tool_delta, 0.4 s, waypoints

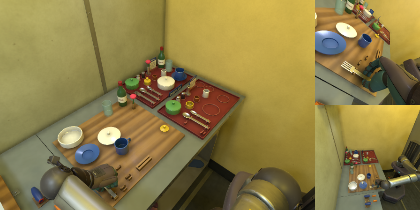R -178 679 334, 0 100 0, 66 0 75, 14, tips 15 32 125, 24 60 126, 7 62 126, -10 40 66, -21 39 59. Base. Camera 707, 0 67 74, 100 -1 0

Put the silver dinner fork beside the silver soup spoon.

R500500503500500500486t501509498i500490499m499493499r500500499l499500499
